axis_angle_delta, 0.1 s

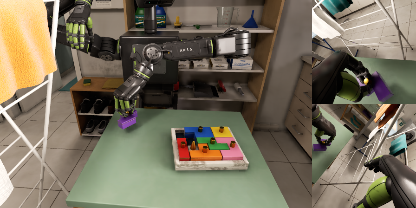R 269 -226 281, 0 0 -100, 100 1 0, 96, tips 15 -12 123, 21 106 124, 4 106 125, -13 107 122, -28 104 102. L 451 -38 77, -1 -2 -100, -66 75 -1, 7, tips 15 -31 124, 24 -54 126, 6 -52 125, -10 -41 61, -22 -40 55. Base. Camera 1072 142 446, -88 -10 -47, -11 99 -2

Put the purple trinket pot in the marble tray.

right position: 0.0 0.0 0.0
left position: 0.7 2.1 2.8; rotation: 0.01 0.01 1.00 4.5; gripper: 0.0; thumb: 0.1 -0.7 -0.1; index: -0.1 0.4 -0.1; middle: 0.0 0.2 -0.1; ring: 0.0 -0.1 -0.2; little: 0.0 0.0 0.0
base: 0.0 0.0 0.0
